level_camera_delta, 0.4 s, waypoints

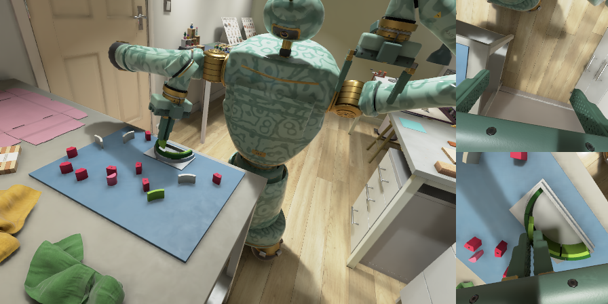R -144 377 615, -20 97 -15, 77 25 58, 6. L 355 141 545, 0 100 0, 94 0 -34, 110. Base. Camera 1218, 8 55 83, 99 -15 0

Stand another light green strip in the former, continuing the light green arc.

R501521497500492501498 L500500500 B500500500
